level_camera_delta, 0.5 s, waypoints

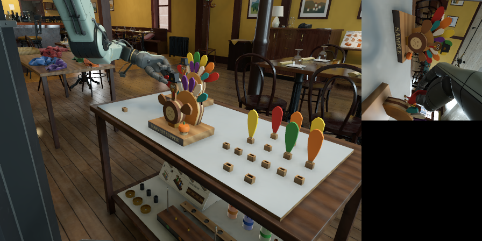R -55 241 1050, 59 46 -67, 76 -3 65, 1, tips 19 44 148, 31 63 150, 9 65 150, -13 52 68. Base. Camera 420, 0 38 93, 100 -1 0

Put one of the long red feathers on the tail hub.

R506505493500500500499t501517494i498492497m499493497r500500500 B500500500
